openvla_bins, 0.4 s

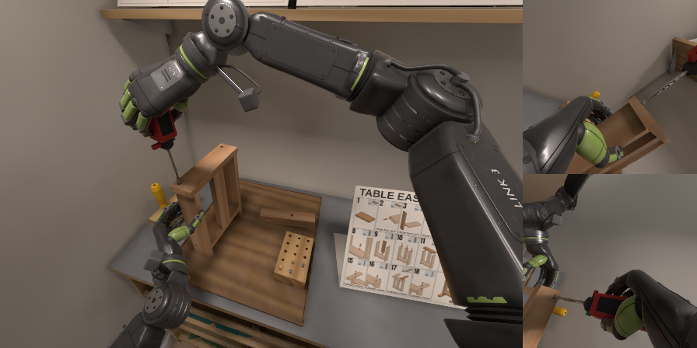R -199 -95 413, -44 30 84, -73 43 -54, 36, tips 8 19 124, 21 68 125, 2 71 125, -15 71 122, -34 68 110. L -188 93 552, 41 -57 72, 91 26 -32, 53, tips 14 -12 124, 21 -80 125, 4 -81 125, -13 -81 122, -27 -76 109. Base. Head -13 38. Camera 638, 0 -79 -61

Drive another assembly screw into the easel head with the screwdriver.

128 129 129 128 128 128 54 128 128 128 128 128 128 128 128 128 128 128 128 128 128 128 128 128 128 128 128 128 103 128 128 128 128 128 128 128 128 128 128 128 128 128 128 128 128 128 128 128 128
